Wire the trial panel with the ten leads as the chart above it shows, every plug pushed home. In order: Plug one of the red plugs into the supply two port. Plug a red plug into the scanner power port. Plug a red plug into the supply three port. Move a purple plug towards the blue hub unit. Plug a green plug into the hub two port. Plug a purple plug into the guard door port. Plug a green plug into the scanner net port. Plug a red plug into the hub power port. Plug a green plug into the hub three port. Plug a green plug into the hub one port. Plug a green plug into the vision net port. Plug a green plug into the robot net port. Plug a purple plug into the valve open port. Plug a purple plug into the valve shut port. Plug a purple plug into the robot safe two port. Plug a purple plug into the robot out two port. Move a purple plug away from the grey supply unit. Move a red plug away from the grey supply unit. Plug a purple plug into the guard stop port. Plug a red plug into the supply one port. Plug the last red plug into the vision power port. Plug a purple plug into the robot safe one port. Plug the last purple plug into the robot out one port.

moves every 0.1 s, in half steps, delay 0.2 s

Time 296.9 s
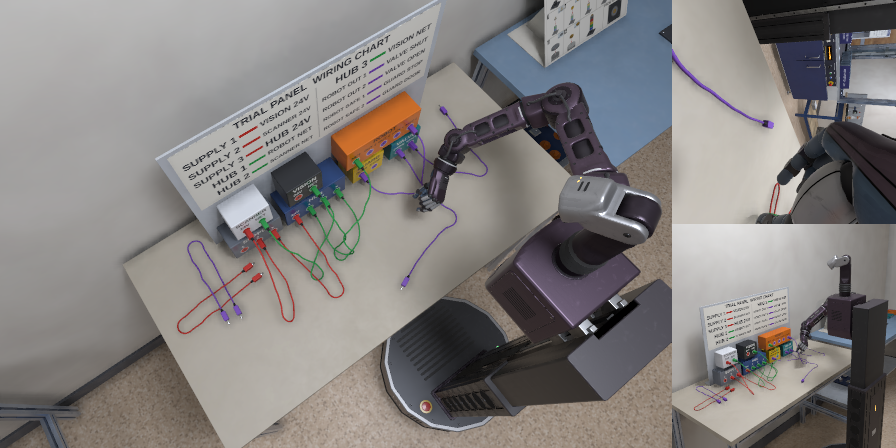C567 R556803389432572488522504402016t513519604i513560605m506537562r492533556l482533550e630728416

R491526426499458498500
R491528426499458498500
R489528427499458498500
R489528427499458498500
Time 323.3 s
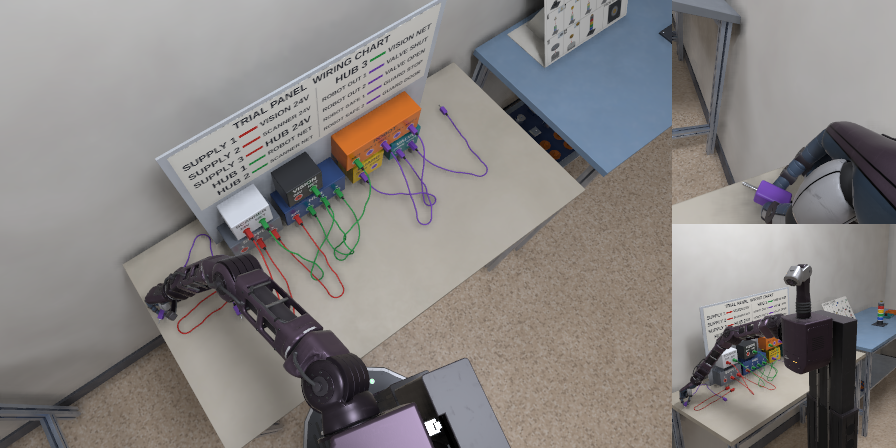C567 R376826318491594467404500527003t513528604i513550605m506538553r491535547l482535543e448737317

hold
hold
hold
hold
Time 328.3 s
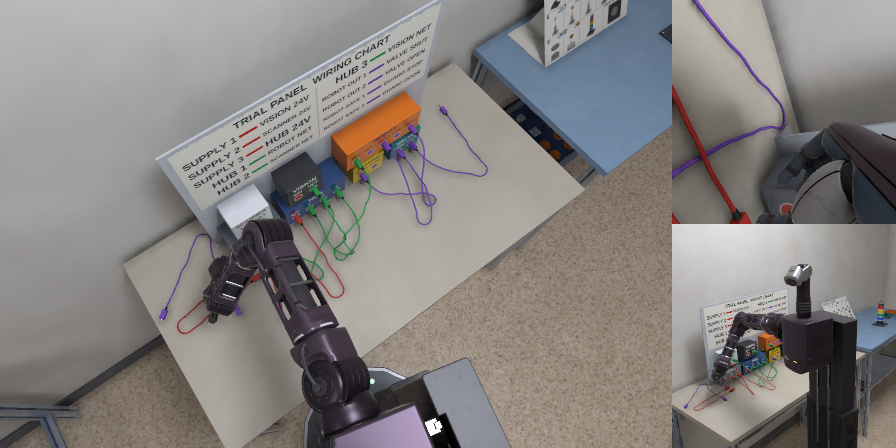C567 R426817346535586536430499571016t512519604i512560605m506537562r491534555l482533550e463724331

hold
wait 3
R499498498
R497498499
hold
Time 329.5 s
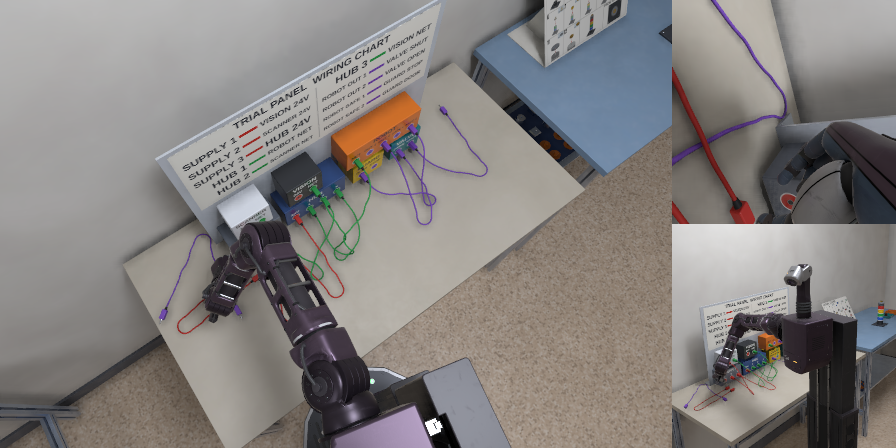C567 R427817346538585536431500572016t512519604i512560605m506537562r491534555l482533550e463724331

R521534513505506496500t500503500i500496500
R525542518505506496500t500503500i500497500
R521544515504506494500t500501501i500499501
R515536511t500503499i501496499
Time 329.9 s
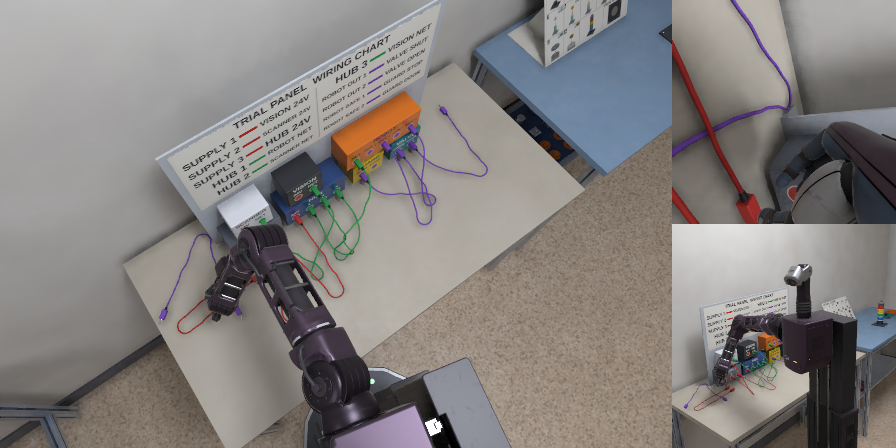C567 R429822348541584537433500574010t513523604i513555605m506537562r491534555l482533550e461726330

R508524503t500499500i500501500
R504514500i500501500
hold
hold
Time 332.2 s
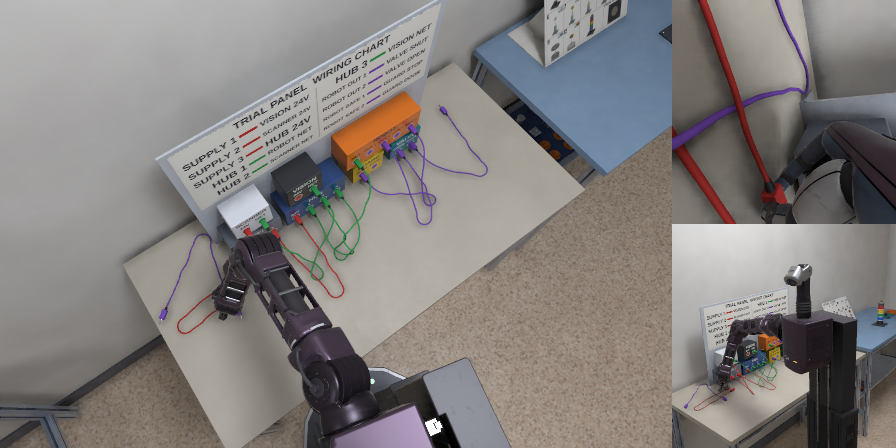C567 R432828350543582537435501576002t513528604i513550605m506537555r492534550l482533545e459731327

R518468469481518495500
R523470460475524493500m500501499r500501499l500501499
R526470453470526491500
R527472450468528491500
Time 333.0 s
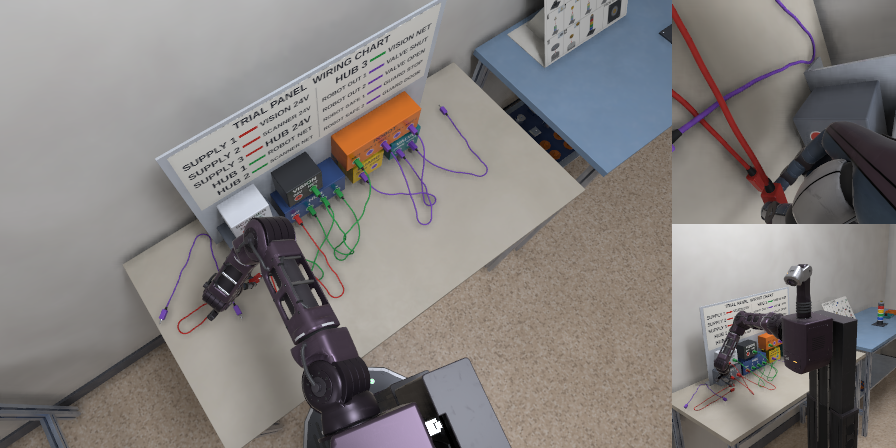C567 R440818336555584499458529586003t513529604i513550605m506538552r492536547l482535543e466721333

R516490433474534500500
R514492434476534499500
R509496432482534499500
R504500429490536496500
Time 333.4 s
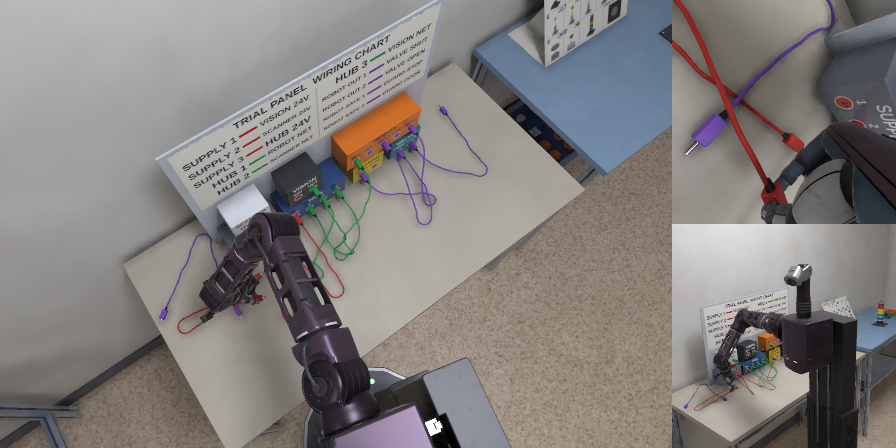C567 R443816324552582475475543587003t513529604i513550605m506538552r492536547l482535543e468719334

R498506427496538491500
R493508425502538488500
R491510424504540488500
R491510426504540488500e456524472
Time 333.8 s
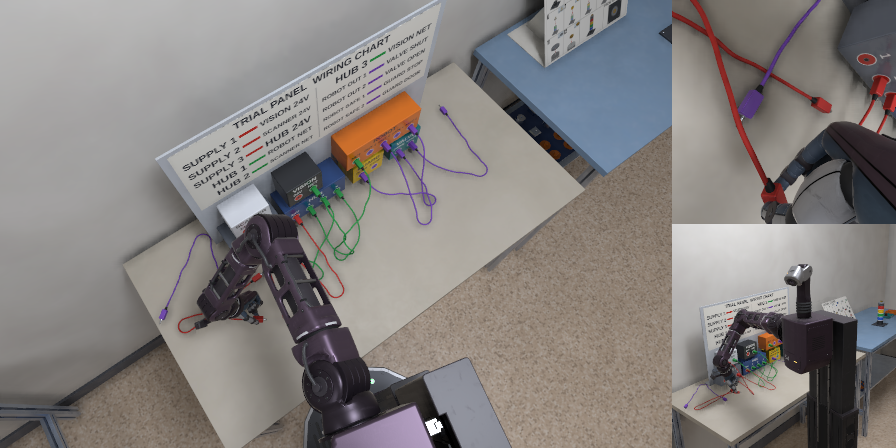C567 R444816310545578456497550586003t513529604i513550605m506538552r492536547l482535543e465721333

R488514429504540488500
R483518431502538488500
R481524432502536488500
R481528437501534491500
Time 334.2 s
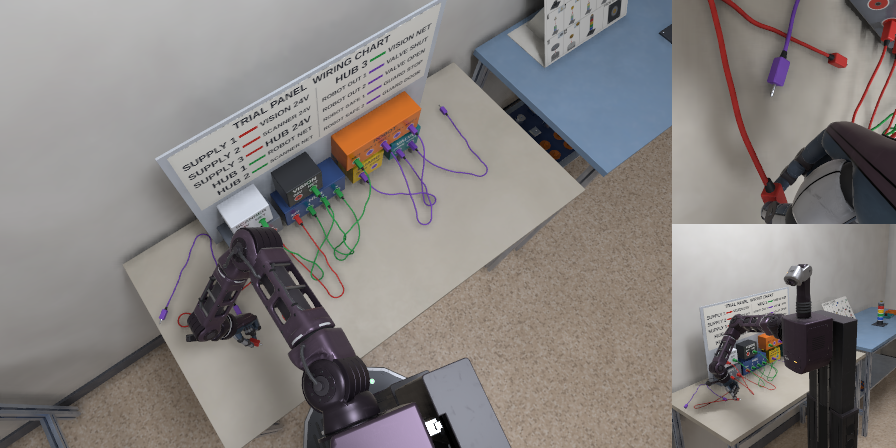C567 R441818296539575447524547585003t513529604i513550605m506538552r492536547l482535543e457726328

R484530450501526493500
R489530468500518496500
R496524484
R500516494
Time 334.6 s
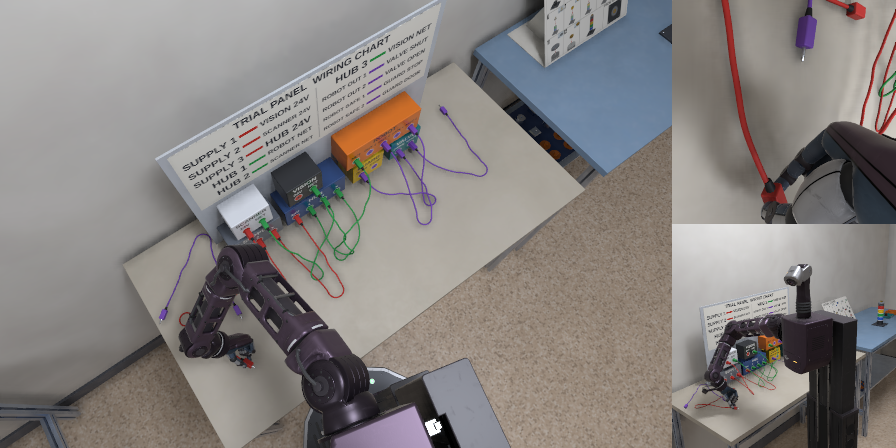C567 R438824284531574440546544577003t513529604i513550605m506538552r492536547l482535543e450732321

R502508499
R502504499t502511497r500501499
hold
hold
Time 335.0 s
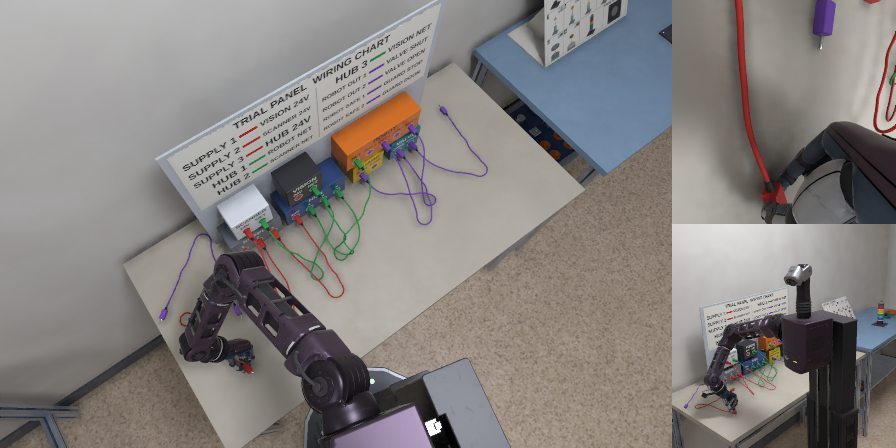C567 R437828282529573439549544575003t513529604i513550605m506538552r492536547l482535543e449735318

hold
Rt501506498i501494498
Rt499500500i500499500
Rt500498500i500502500
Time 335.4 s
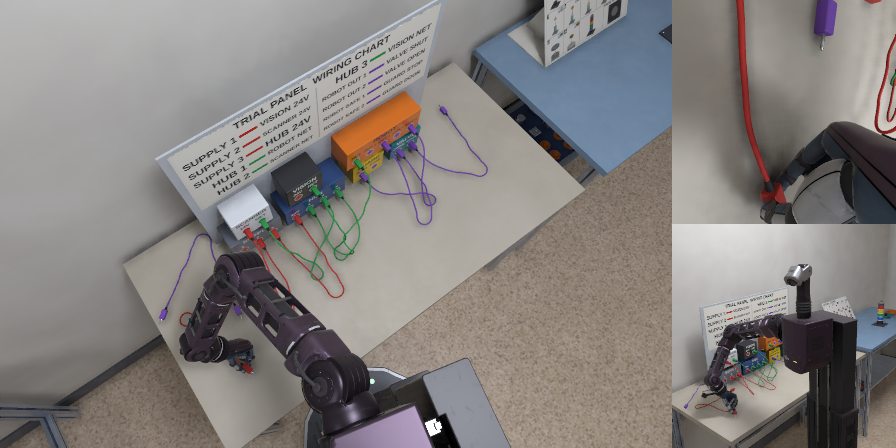C567 R437828282529573439549544576003t514528604i513550605m506538552r492536547l482535543e449735318

Rt500496500i500504500
Rt500492500i500508500m500500502r500499501l500500501
Ri499508500m500498504r500497503l501498502
Rt499495500i499508500m500500505r500499504l500498504
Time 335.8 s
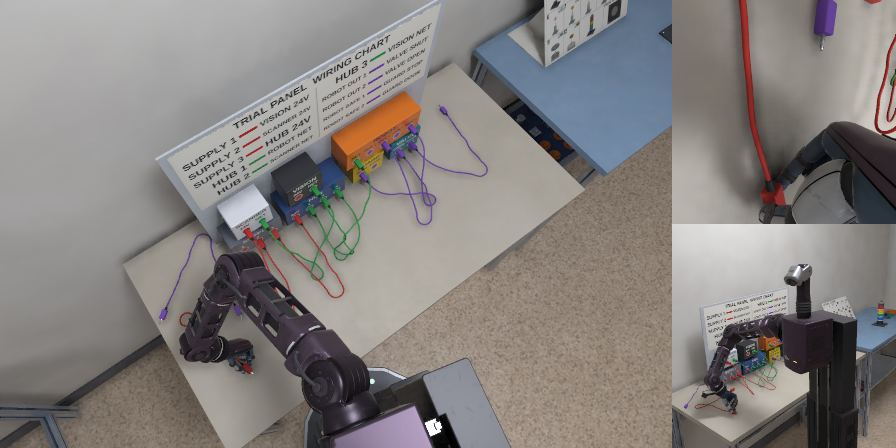C567 R437828282529573439549544576008t514525604i513553605m506538552r492536547l482535543e449735318

Ri499508500m499500505r500499503l500499503
Rm499500505r500501504
Ri500507501m500499503r500499504l501500501
R502498499m500499503r500499504l500500501
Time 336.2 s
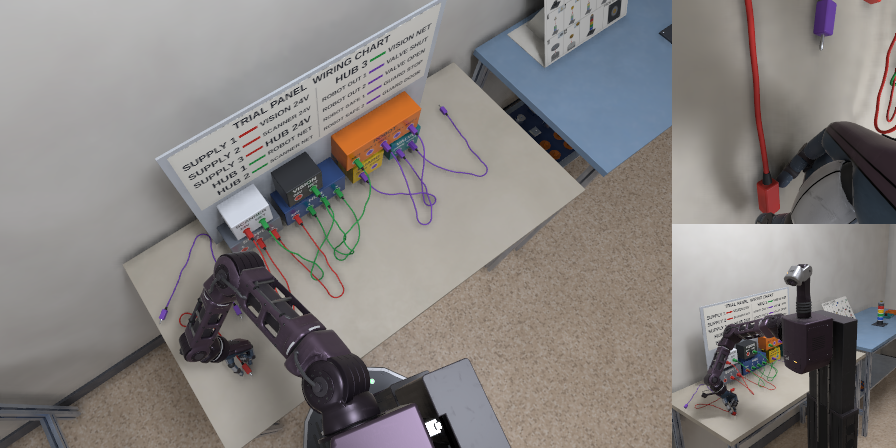C567 R437827282529573439549544576016t513519605i513558604m505537558r492534551l482533547e449735318

R502494499i500507501m500500502r500500502l500500501
R498482501r500500501l500500501
R493466503l500500501
R484448502i500498500l501500502
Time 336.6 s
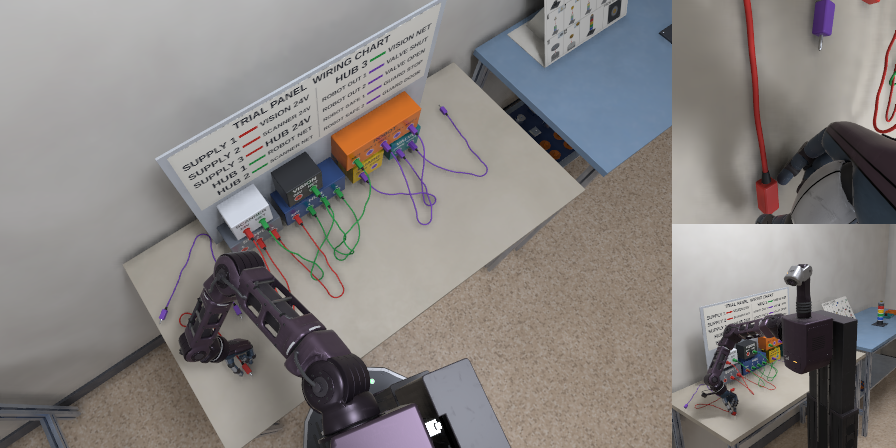C567 R437827282529573439549544576017t513519605i513561605m505536562r492534555l482533548e449735319

R474434504i500495500
R473436507
R476452505
R486470502
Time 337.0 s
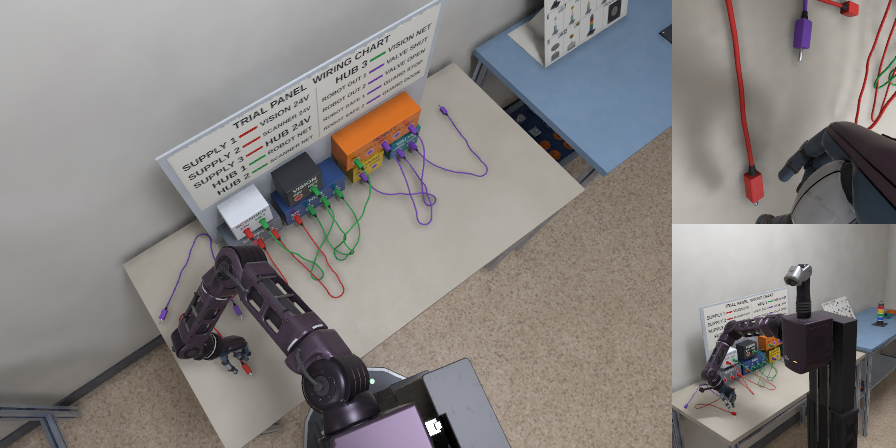C567 R433816283529574439549544576018t513518605i513562605m505537562r492534555l482533550e451729322

R494486500
hold
hold
hold
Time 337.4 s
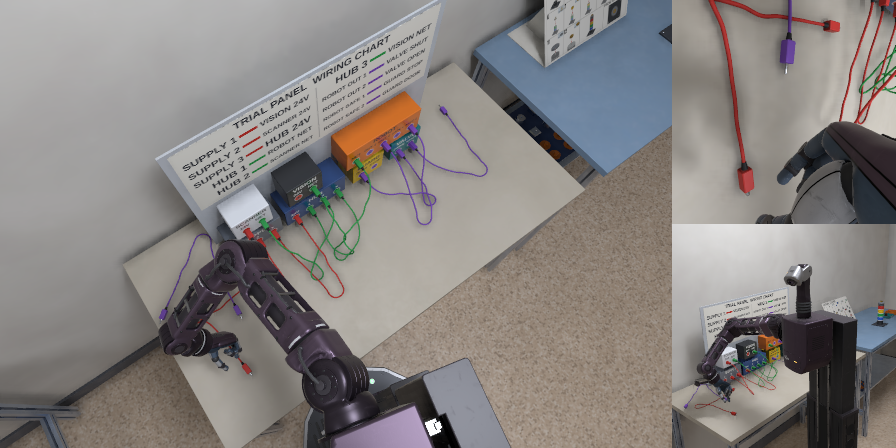C567 R430811284529573439549544576017t513518605i513560605m505537562r492534555l483533550e451728323

hold
R501498497
R495498493496498502500
R482496483492492507500
R466492469482482514500
R448486452474468521500
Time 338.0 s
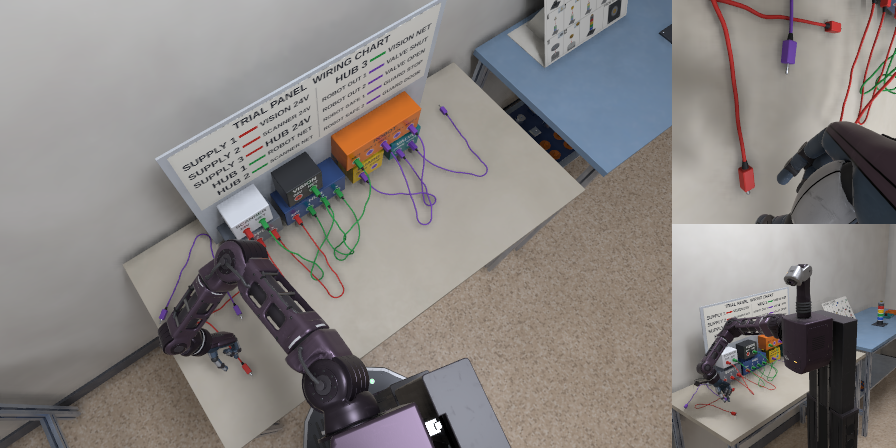C567 R429811283529572437547546575017t513518605i513560605m505537562r492534555l483533550e451728322

R430478435465458530500
R417470424458448539500e480518478
R407460415452440548500e485526478
R407452409450434553500e482532473
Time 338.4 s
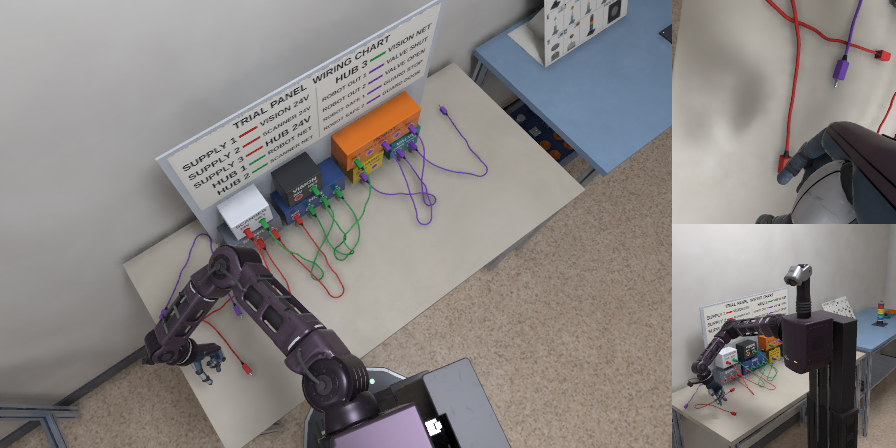C567 R419808273534565432522565573017t513518605i513560605m505537562r492534555l483533550e448729320

R403440406451430559500e481532469
R403434410452430567500e483534468
R405428420454432573500e487538469
R411428435459436575500e492540469
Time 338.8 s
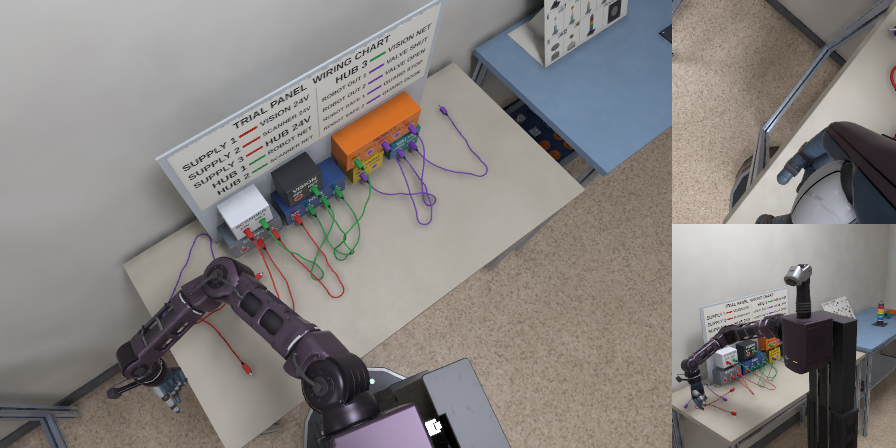C567 R400797255545555429467583544017t513518605i513560605m505537562r492534555l483533550e444734314

R419430451466444576500e494542470
R424436468472452579500e500542474
R431444485476460574500e504540477
R439454499483468570500e504538479
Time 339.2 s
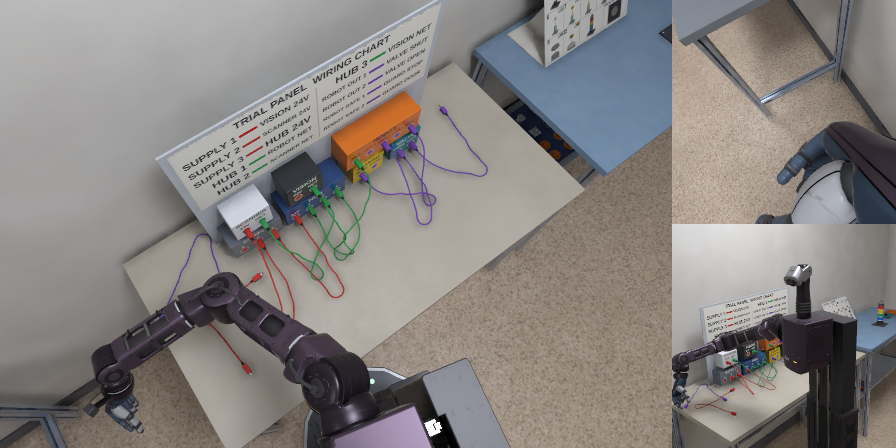C567 R383784243545559434420561500017t513518605i513560605m505537562r492534555l483533550e441742307

R448466510489478563500e505536481
R457476517493484552500e508532484
R467484520498490542500e507526486
R476490516498494531500e507520491
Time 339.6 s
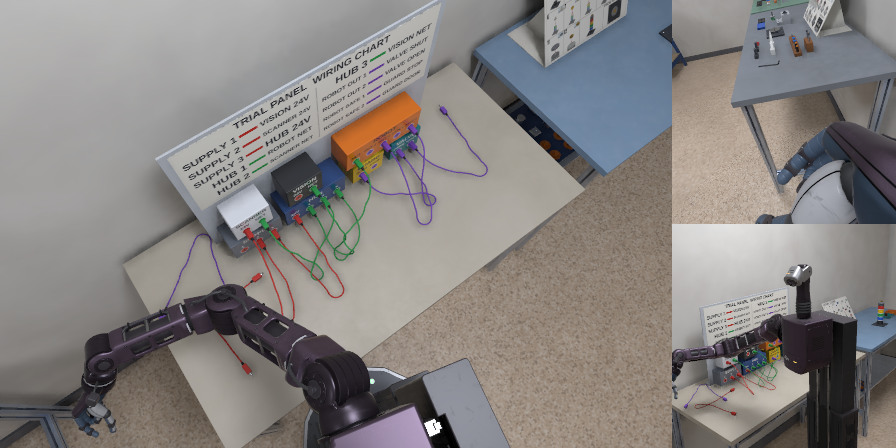C567 R371776244530569434405519477017t513518605i513560605m505537562r492534555l483533550e442749303

R487494510499498520500e504512494
R493496505500498511500
hold
hold
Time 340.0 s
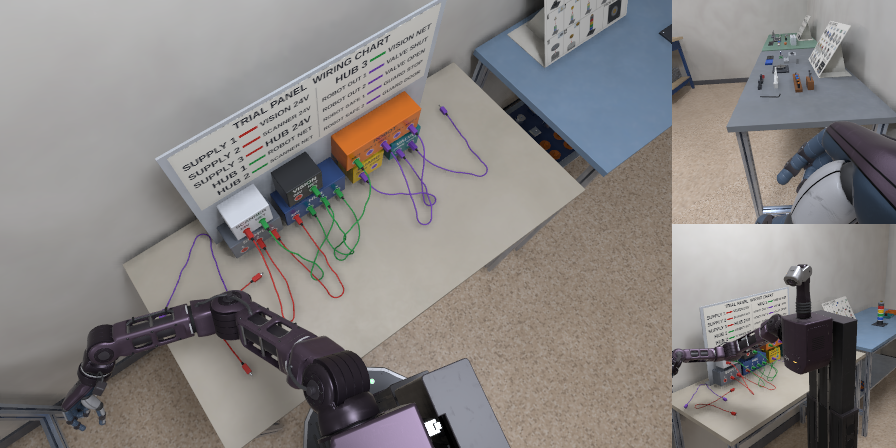C567 R366775247519573435404501473017t513518605i513560605m505537562r492534555l483533550e443753301

hold
hold
R504498498
R506498500
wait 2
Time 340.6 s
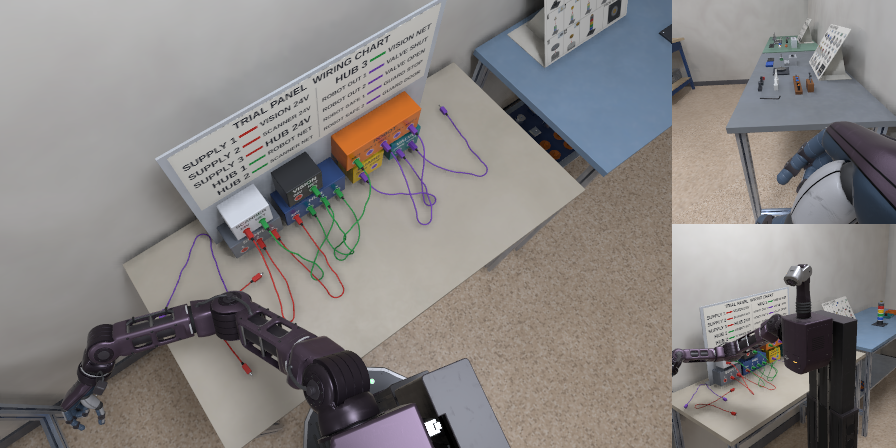C567 R366775247519573435404500472017t513518605i513560605m505537562r492534555l483533550e443753301

hold
B500500499
B502501491
B504503478
B507505463
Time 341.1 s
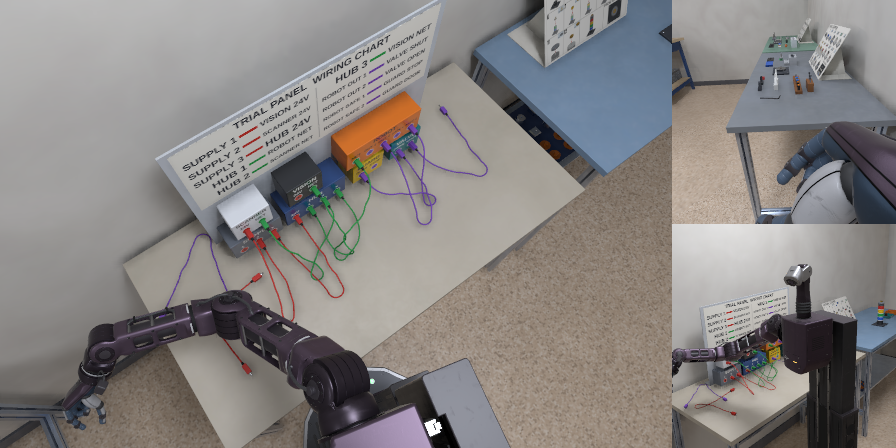C567 R366775248518573435404500473017t513518605i513560605m505537562r492534555l483533550e444753301

B509506450
B512508439
B513509430
B514509424
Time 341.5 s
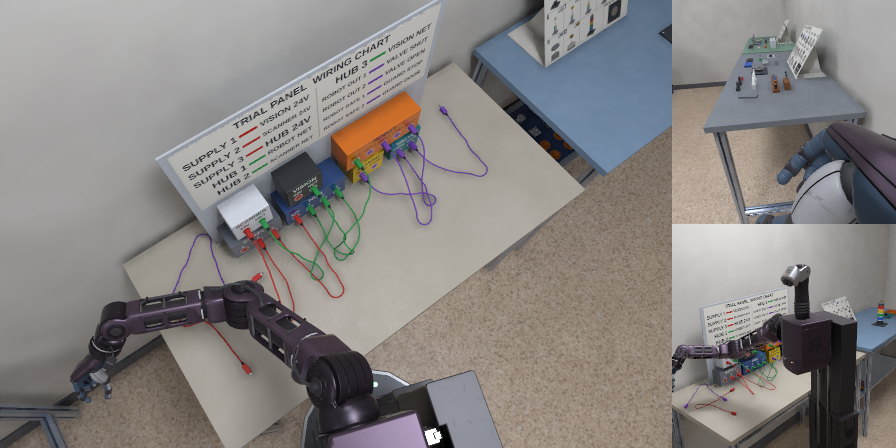C567 R367775263511573433401500484017t513518605i513560605m505537562r492534555l483533550e449753306

B514509424
B514509425
B513508431
B512507439
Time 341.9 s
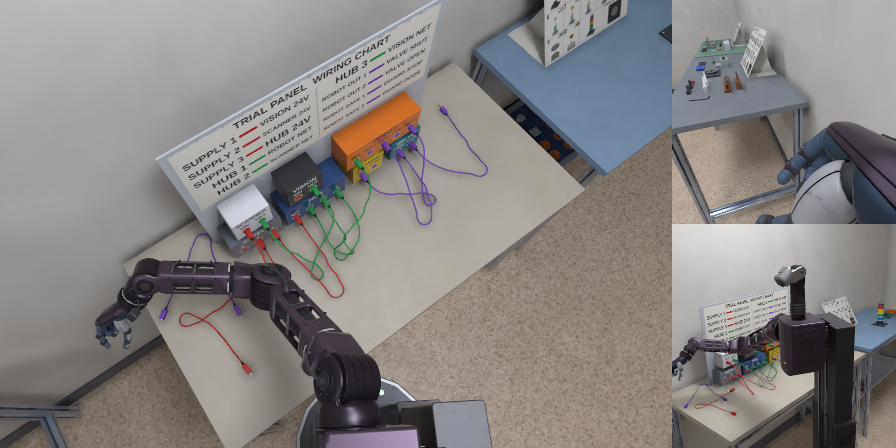C567 R374775296494573432400500508017t513518605i513560605m505537562r492534555l483533550e466753318

B509506451
B506505464
B504503478
hold
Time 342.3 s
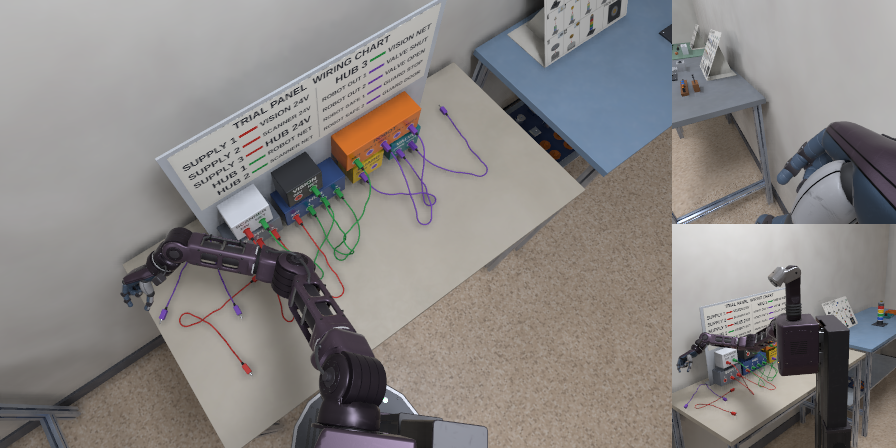C567 R382775313485573434402500522017t513518605i513560605m505537562r492534555l483533550e475753323

hold
hold
hold
hold
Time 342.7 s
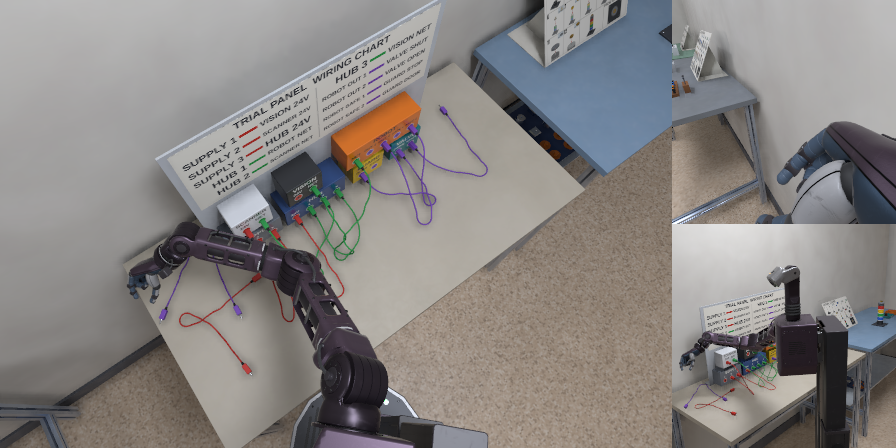C567 R383775316483573434403500525017t513518605i513560605m505537562r492534555l483533550e478753324

R501504497
R501516497e500516500
R501530497e500532500
R501544497e500546500
R501552497e499550498
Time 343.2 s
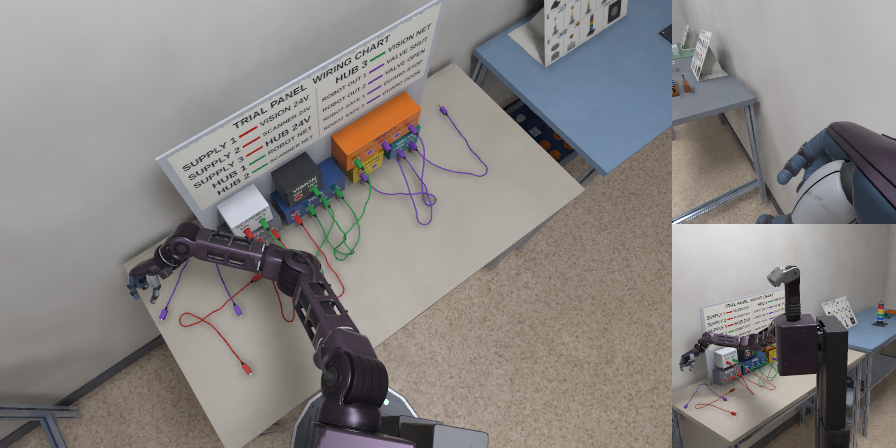C567 R383776316483573434403500524017t513518605i513560605m505537562r492534555l483533550e478754323

R501554497e501550497
R501548497e500546500
R501544497e500546500
R501542497e500546500
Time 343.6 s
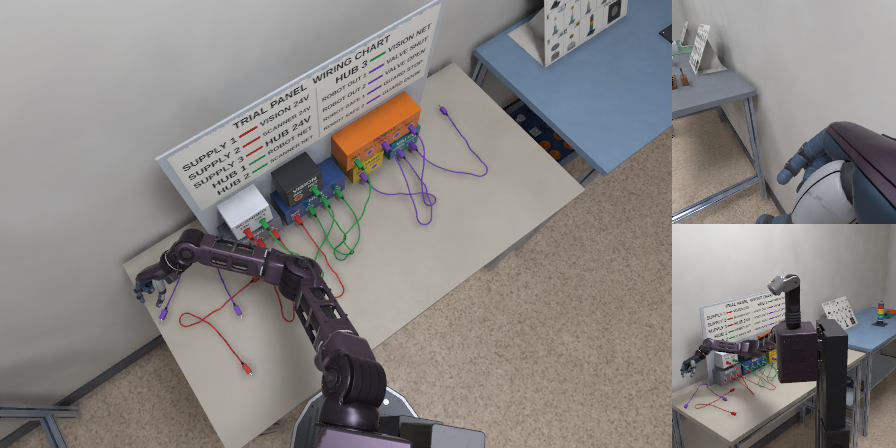C567 R383786316484573434403500524017t513518605i513560605m505537562r492534555l483533550e478763323

R501544497e500546500
R501544497e501544502
R502544499e500544500
R502540499e500544500
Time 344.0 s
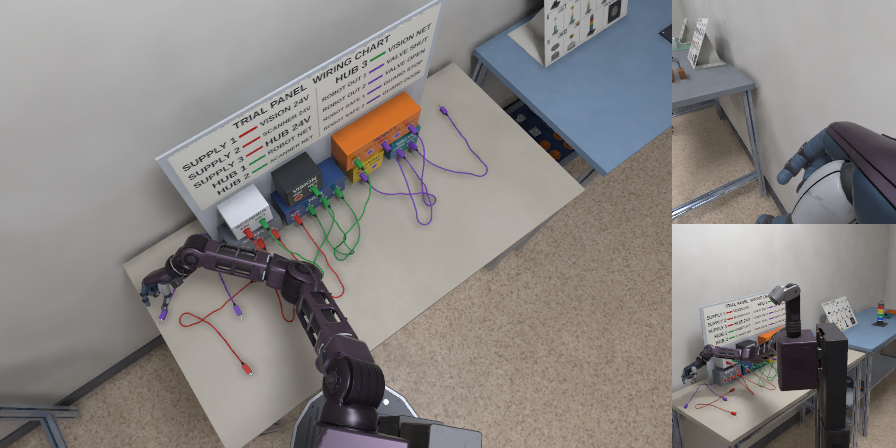C567 R383795316483573434403500524017t513518605i513560605m505537562r492534555l483533550e478773323

R501542497e500544500
R501542497e500544500
R501540497e500542500
R501530497e499538503
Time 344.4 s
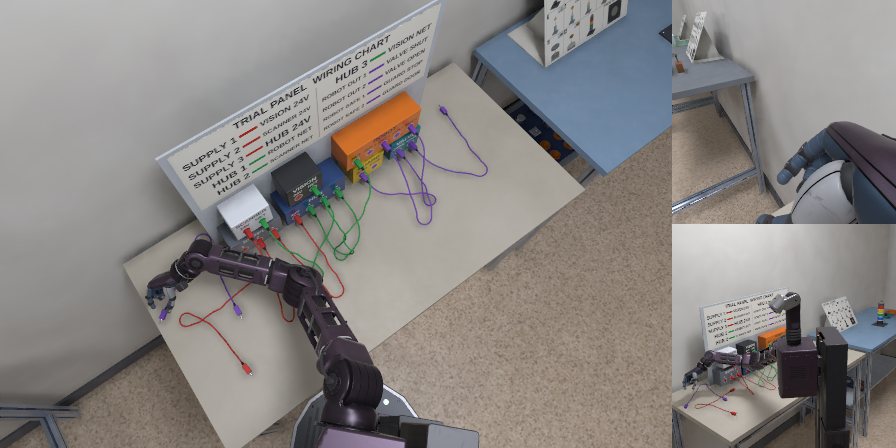C567 R384805316483573434403500524017t513518605i513560605m505537562r492534555l483533550e478783323

R501516497e500526504
hold
hold
hold
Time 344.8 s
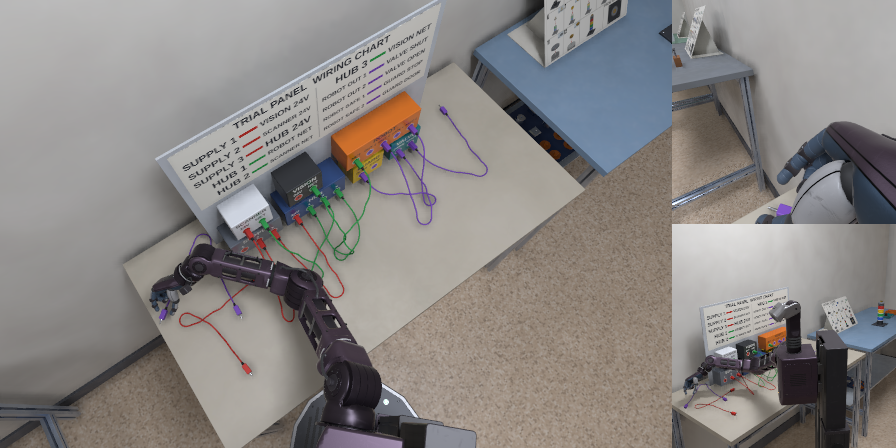C567 R383810316483573434403500524017t513518605i513560605m505537562r492534555l483533550e478788324

hold
hold
R497506510
R493514525
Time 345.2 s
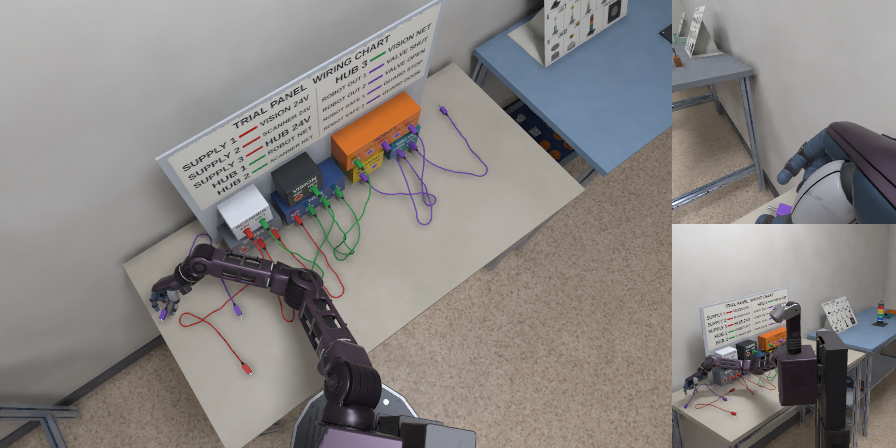C567 R384810316483573434403500524017t513518605i513560605m505537562r492534555l483533550e478789324

R487526547500502500500
R483534559
R485532554
R489524537
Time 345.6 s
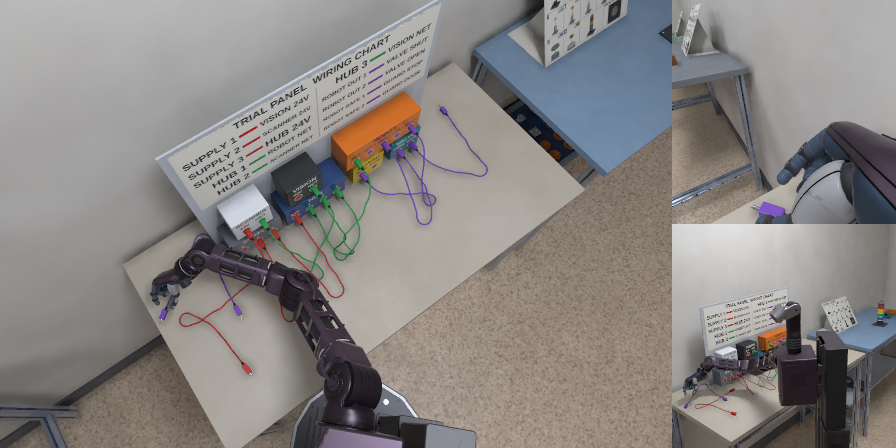C567 R381814324483573434403500525017t513518605i513560605m505537562r492534555l483533550e472787322

R494510517
hold
hold
hold
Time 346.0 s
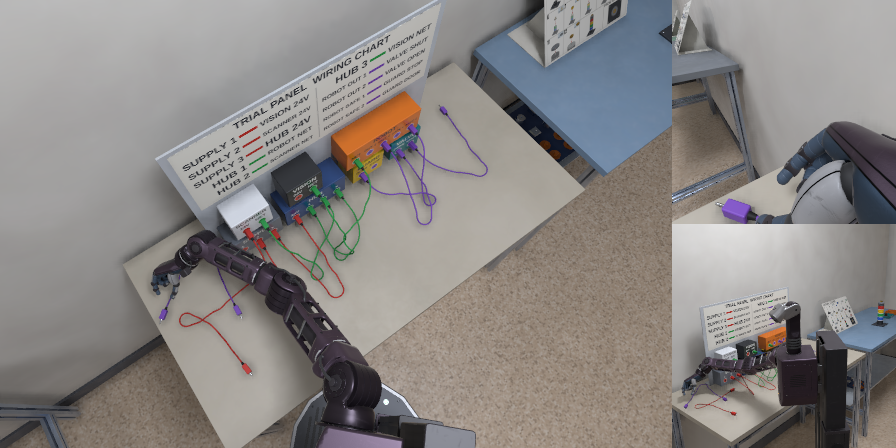C567 R379818330483573434403500525017t513518605i513560605m505537562r492534555l483533550e467785320

R497508488502502499500
R494518474
R488530455504502498500
R487538447
R487538453504500500500
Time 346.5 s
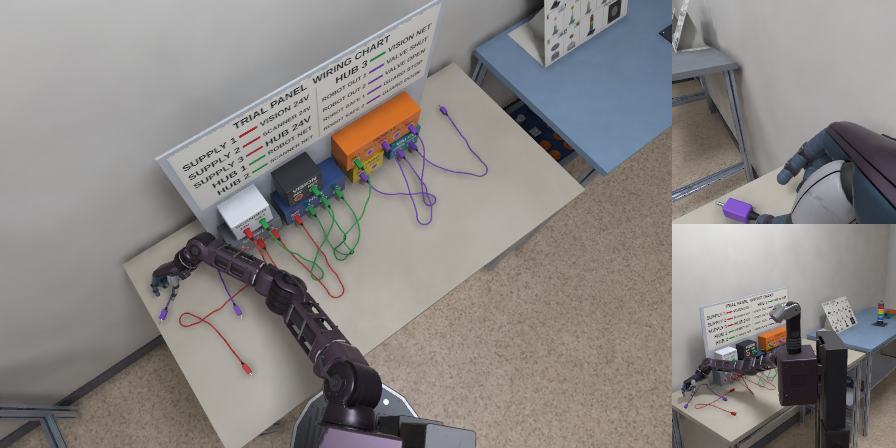C567 R379819328483574435403500526017t513518605i513560605m505537562r492534555l483533550e467786319

R492534469
R497526482
R501518491
R500508496
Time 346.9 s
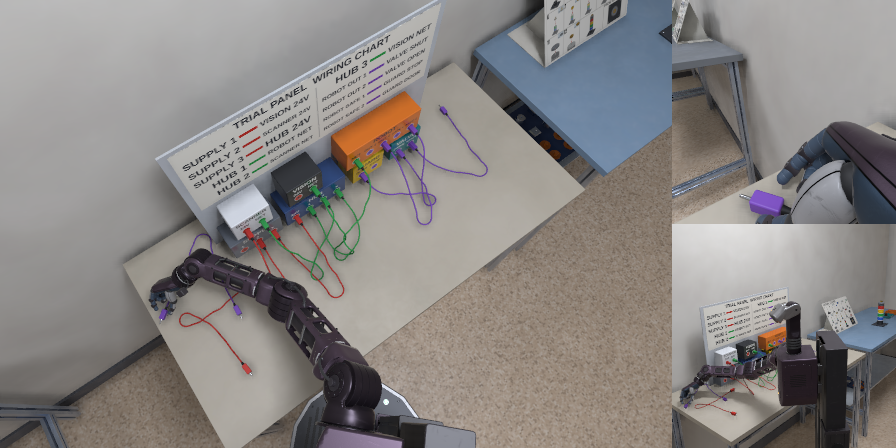C567 R376827320483575437403500526017t513518605i513560605m505537562r492534555l483533550e468791316

hold
hold
Rt500505500i500495500
hold
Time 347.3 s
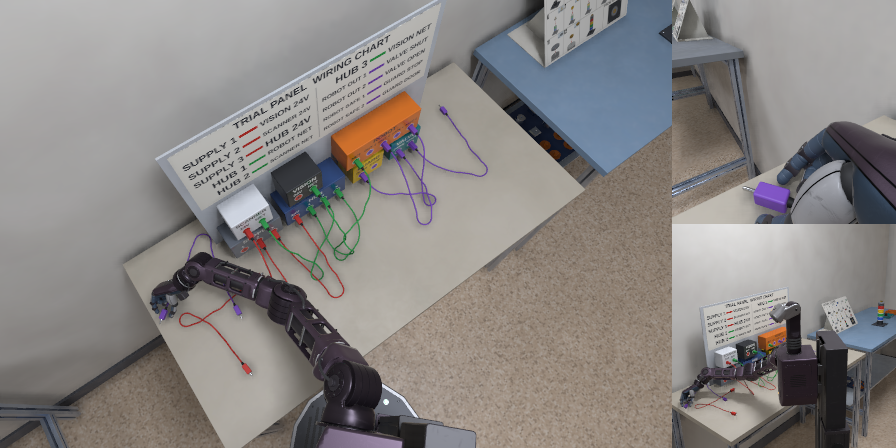C567 R376829319483575437403500526017t513518605i513560605m505537562r492534555l483533550e467792315

Ri500495500
Rt499505500i500495500
Ri500495500
Rt499504500i500494500
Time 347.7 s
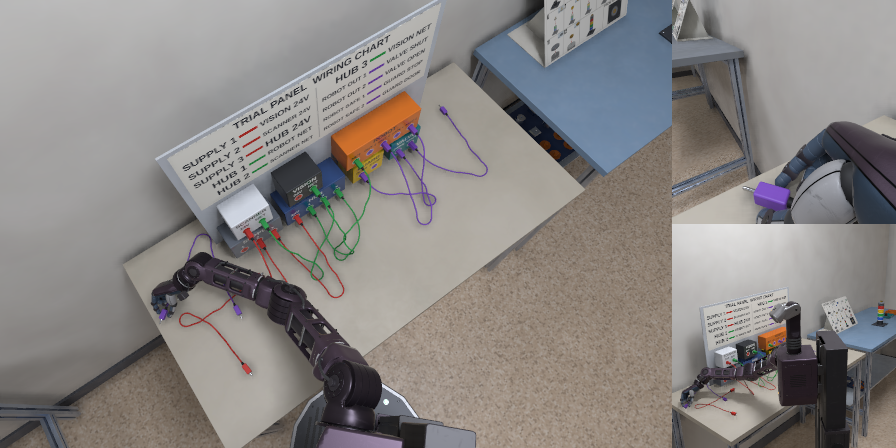C567 R376829319483575437403500526009t513523605i513554606m505537562r492534555l483533550e467792315

Rt499505500i500494500
Rt499505500i501494500
Rt500504498i501495498
Rt500509497i502491496m500500498r500500498l500500499
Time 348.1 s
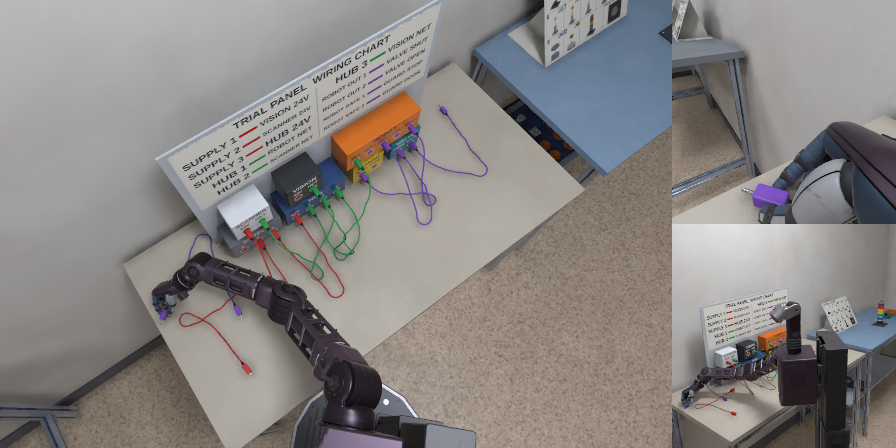C567 R376829319483575437403500526004t513526605i513550606m505537562r492534555l483533550e467792315

Rt500511496i502489496m500500497l500500498
Rt500508498i501494498r500500497
Rt499506498i500496498m500500497l500500498
Ri500495498r500500498l500500498
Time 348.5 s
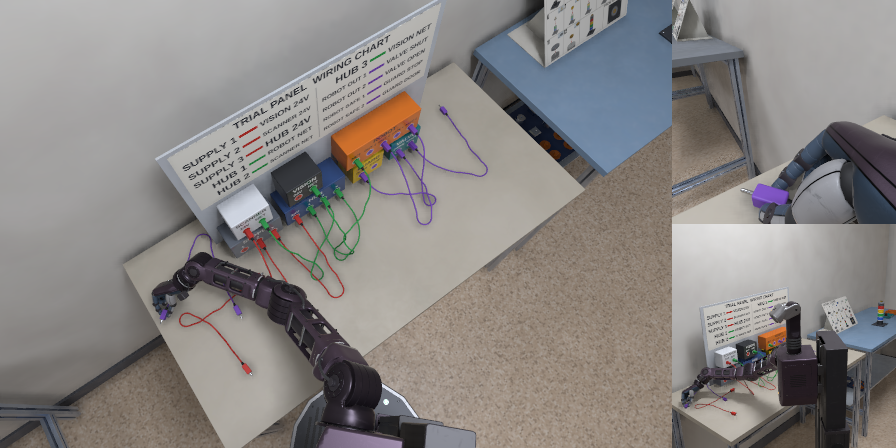C567 R376829319483575437403500526003t514527605i514549606m505537560r492534554l482533548e467792315

Rt500506498m500500497r500500498
Rl500501499
hold
hold
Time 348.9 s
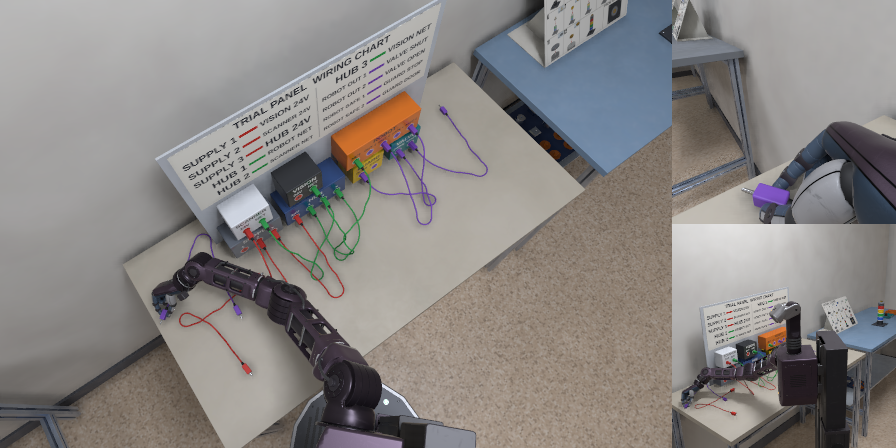C567 R376829319483575437403500526004t513527604i513550605m505537557r492533551l482533546e467792315

Rt500505499r499501499
hold
R502498499
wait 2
R502492499t500508498i501492498r500501499l500500499
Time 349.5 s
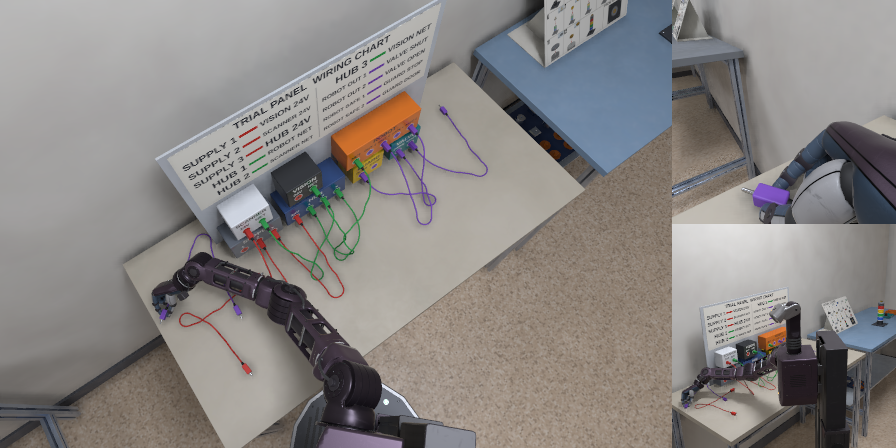C567 R376829319483575437403500526004t513527604i513550605m505537556r491534550l482534546e467792315

R502482499m500500499
R501464497m500500498r500501498l500500498
R505444496496500502500t501508498
R515426494489498505500
